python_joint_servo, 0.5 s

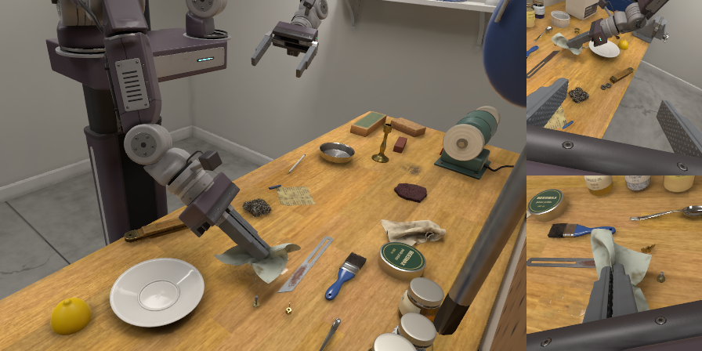R joints 18 75 81 120 35 28, 648 -239 963, 72 29 -63, 37 -93 -1, 2. L joints 32 35 124 64 72 26, 382 124 1180, 21 -87 -44, -96 -27 8, 110. Torso joints 835. Camera 949 -640 1395, -53 69 -49, 77 63 6
right.servo_j([0.312, 1.309, 1.410, 2.091, 0.616, 0.480])
right.gripper.move(0.002)
left.servo_j([0.555, 0.607, 2.168, 1.116, 1.258, 0.458])
left.gripper.move(0.110)
torso.move(0.835)

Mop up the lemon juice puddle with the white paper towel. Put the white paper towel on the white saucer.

right.servo_j([0.298, 1.490, 1.241, 2.118, 0.672, 0.438])
right.gripper.move(0.003)
left.servo_j([0.556, 0.608, 2.168, 1.115, 1.259, 0.457])
